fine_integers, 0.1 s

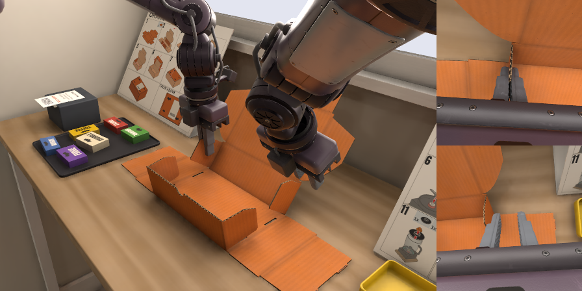R 490 -216 132, 55 13 -83, 4 -99 -12, 24. L 505 71 57, 11 0 -99, 3 -100 0, 2. Base. Camera 38 -542 471, 56 69 -47, 78 -63 0
48981,-21621,13221,-28845,-41,-8642,2416,50496,7061,5654,31360,471,1683,216,0,0,0

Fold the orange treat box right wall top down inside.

48404,-26469,12279,-28257,276,-6695,2416,49754,6969,5449,31085,466,4285,0,-8,2,0
